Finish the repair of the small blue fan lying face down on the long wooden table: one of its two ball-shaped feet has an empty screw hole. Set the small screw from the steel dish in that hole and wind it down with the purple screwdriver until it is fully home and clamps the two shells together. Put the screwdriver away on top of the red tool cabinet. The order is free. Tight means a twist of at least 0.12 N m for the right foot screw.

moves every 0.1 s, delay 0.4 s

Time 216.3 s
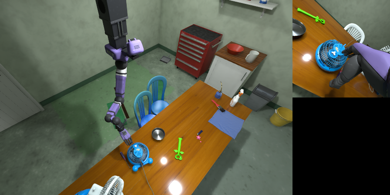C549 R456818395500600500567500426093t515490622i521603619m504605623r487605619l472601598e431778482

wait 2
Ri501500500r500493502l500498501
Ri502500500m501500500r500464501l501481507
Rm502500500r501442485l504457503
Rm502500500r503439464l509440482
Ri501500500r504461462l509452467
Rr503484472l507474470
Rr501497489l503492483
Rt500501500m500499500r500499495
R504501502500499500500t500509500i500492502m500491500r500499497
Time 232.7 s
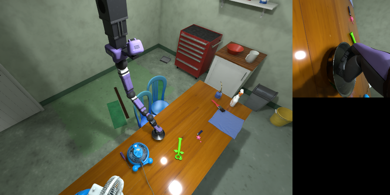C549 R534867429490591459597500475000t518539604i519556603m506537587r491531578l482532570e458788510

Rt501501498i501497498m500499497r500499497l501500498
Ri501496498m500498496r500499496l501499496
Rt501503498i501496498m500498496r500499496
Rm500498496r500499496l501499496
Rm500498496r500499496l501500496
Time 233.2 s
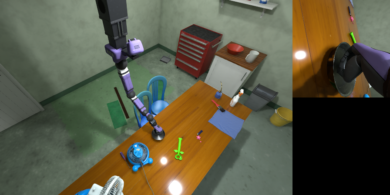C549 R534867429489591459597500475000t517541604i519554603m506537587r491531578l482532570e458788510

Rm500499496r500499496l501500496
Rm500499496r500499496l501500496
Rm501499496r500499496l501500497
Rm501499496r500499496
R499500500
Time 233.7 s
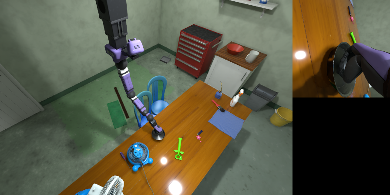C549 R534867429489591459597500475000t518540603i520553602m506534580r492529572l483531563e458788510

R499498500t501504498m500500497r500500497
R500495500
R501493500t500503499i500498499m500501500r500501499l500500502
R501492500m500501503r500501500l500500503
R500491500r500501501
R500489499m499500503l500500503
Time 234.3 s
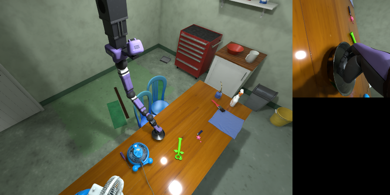C549 R533867429489591459597500475000t518539604i520553602m507532574r492528568l483531559e458788510

R500488499
R500488500
R500488500
R500488500
R500490500
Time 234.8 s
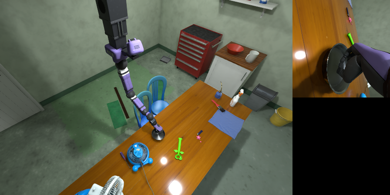C549 R533862429489591459597500475000t518540604i520553603m507533577r492529569l483531562e457788511

R500492500
R500495500
Rm500501501r499500500l501500502
R500499500
hold
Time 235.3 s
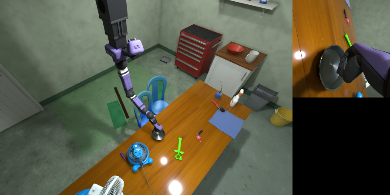C549 R533856429489591459597500475000t518540604i520553603m506533577r492529569l483531562e456789513

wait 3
R501497499502502499500
R503494498505505498500
R505489497509508496500
R507485497513510495500
R508482496517512493500
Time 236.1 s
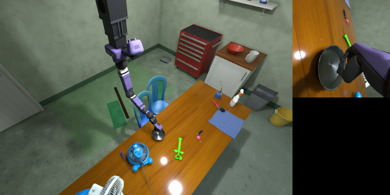C549 R533855429489591459597500475000t518540604i520553603m506534578r492529571l483531563e455789513

R510480495518514492500
R510480495518516490500
R512482496517516488500
R513484496516516487500
R514486496515516485500
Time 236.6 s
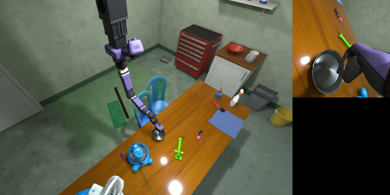C549 R537849429493597478592498461000t518540604i520553603m506534578r492529571l483531563e458788509

R515487497513516484500
R515488497512516483500
R516489498512516483500
R515490497512516483500
R516490498511516483500
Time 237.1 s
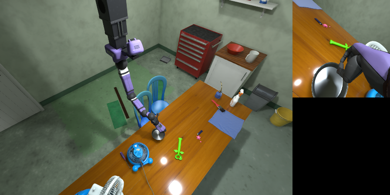C549 R544840427514599507576494435000t518540604i520553603m506534578r492529571l483531563e460785501

R516490499511516483500
R516490499511516483500
R515490498511517483500
R516490498512517483500
R517490499512516482500
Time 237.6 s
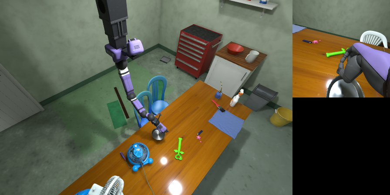C549 R553833426547587518551490414000t518540604i520553603m506534578r492529571l483531563e460785501

R517490499511516483500
R515491500511516484500
R514492500509514486500
R512493499507512488500
R510495500506509491500
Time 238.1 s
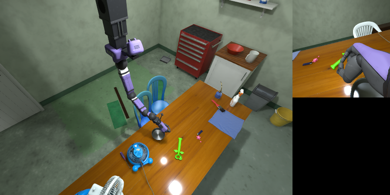C549 R563827425576563515521498402000t518540604i520553603m506534578r492529571l483531563e461786504

R507496500505507493500
R504498500503504496500
hold
hold
hold
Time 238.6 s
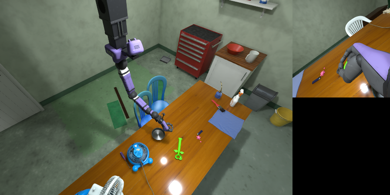C549 R570822424591541503499511401000t518540604i520553603m506534578r492529571l483531563e463786507

B500498500
B500493500
B500485500
R499500499 B500476500
B500467500
B499460500
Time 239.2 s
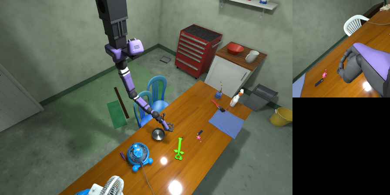C549 R571821424593537501496514401000t518540604i520553603m506534578r492529571l483531563e464786507

B499453500
B500447500
B500442500
B499437500
B499433500
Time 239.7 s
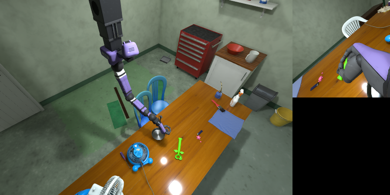C549 R561821415593538501495513401000t518540604i520553603m506534578r492529571l483531563e454786498

Rt501503498i500499500 B500430500
B500429500
B499428500
B499427501
B500428501
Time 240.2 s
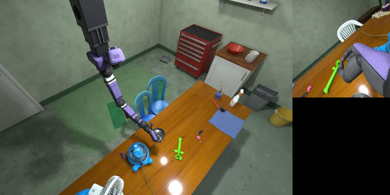C549 R537821394593538501496514401000t518540604i520553603m506534578r492529571l483531563e430786477

B500430500
B499433500
B499436500
B499441500
B500447500
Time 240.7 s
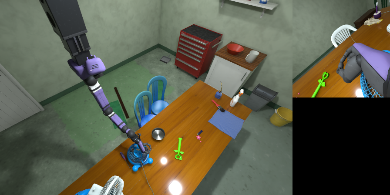C549 R509821368593538501496513401000t518540604i520553603m506534578r492529571l483531563e402786451

B500453500
B499459500
B499467500
B500475500
B500483500
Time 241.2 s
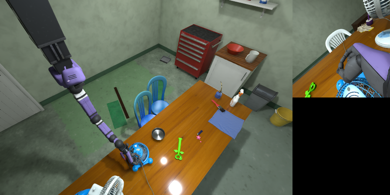C549 R485822346593538501496514401000t518540604i520553603m506534578r492529571l483531563e377786429

B500491500
hold
Ri500498498
hold
hold
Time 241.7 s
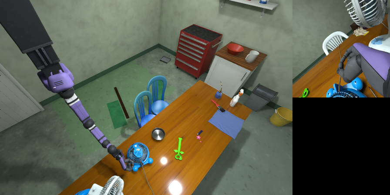C549 R472821335593538501496513401000t518540604i520553603m506534578r492529571l483531563e365786419

R500501500
R498506502
R495513504
R491522506
R489528507
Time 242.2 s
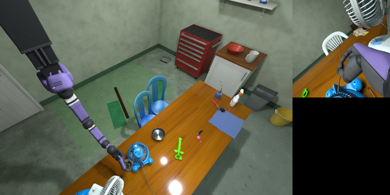C549 R472821335593538501496514401000t518540604i520553603m506534578r492529571l483531563e365786418

R489531509
R489532510
R489531509
R489528507
R492521506
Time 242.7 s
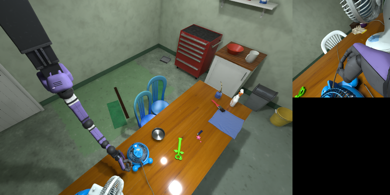C549 R469830337593538501496514401000t518540604i520553602m506534578r492529571l483531563e363787419

R495514504
R497509503
R498506501
hold
R500501500
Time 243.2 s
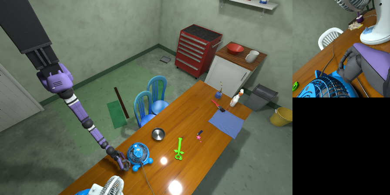C549 R464845342593538501496513401000t518540604i520553602m506534578r492529571l483531563e362787420

hold
hold
hold
hold
hold
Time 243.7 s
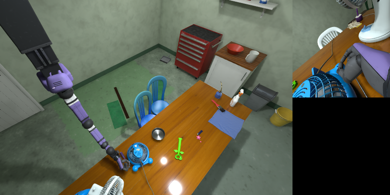C549 R463848343593538501496513401000t518540604i520553602m506534578r492529571l483531563e363787420

R503501499499500500500
R506501498497500501500
R510501497496500502500
R512503497495500503500
R514503497494500504500
R515502497494500504500
R514504498496500503500
R511506498497500502500
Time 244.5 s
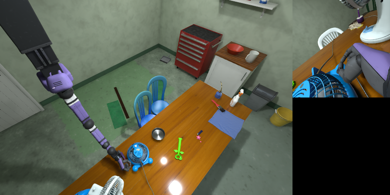C549 R466848342592540500496509401000t518540604i520553602m506534578r492529571l483531563e365786418

R507506498
R504505500
R502504500
R502503500
hold
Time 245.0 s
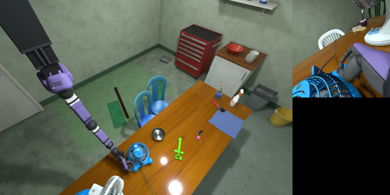C549 R472851340590544496496500400000t518540604i520553602m506534578r492529571l483531563e375781413

hold
hold
hold
hold
R500501501
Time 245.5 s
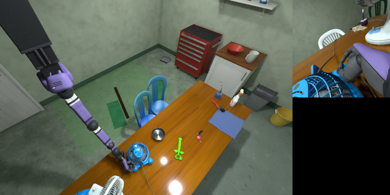C549 R474852340590544496496500400000t518540604i520553602m506534578r492529571l483531563e379779410

R500501502
R500502501
R500503500
R500503500
R500503500
R500503500
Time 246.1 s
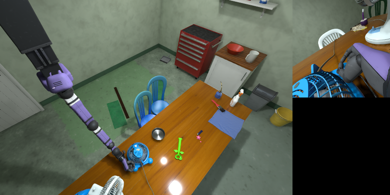C549 R473852341590544496496500400000t518540604i520553602m506534578r492529571l483531563e379779411

R501502499
hold
hold
R500500500
Rt499503498
